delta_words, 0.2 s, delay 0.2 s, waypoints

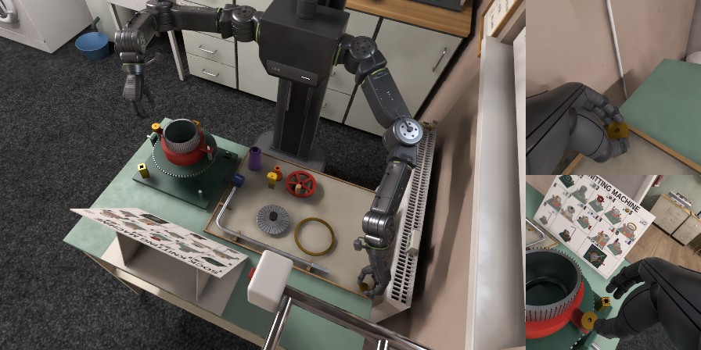R -337 735 724, 22 97 -4, -23 1 -97, 36, tips 13 15 105, 20 63 105, 5 64 106, -9 33 55, -18 33 50. L 340 950 235, -37 88 -28, -60 0 80, 19, tips 12 -23 104, 20 -53 106, 5 -55 105, -8 -34 48, -18 -34 44. Base. Camera 981, 3 83 55, 100 -4 0

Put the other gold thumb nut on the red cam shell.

R right 0 tipaway 0 open 1t500500500m500501500r500500500l500500500 L left 30 up 40 away 20 tipaway 0 close 15t502486496i499508497m500508497r500500499l500500500 B500500500
